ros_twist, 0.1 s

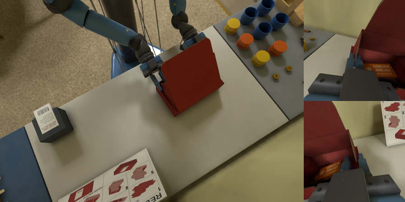R 450 -75 110, 98 -3 -17, -3 -100 -3, 26. L 458 150 108, 98 1 -18, 2 -100 3, 6. Base. Camera 649 -235 804, -24 12 -96, 53 85 -3

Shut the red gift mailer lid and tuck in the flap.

right_twist: {linear: {x: -0.116, y: -0.015, z: 0.057}, angular: {x: -0.15, y: 0.39, z: 0.01}}
right_gripper: {position: 0.026}
left_twist: {linear: {x: 0.000, y: 0.000, z: 0.000}, angular: {x: 0.00, y: 0.00, z: 0.00}}
left_gripper: {position: 0.000}
cmd_vel: {linear: {x: 0.000, y: 0.000}, angular: {z: 0.00}}
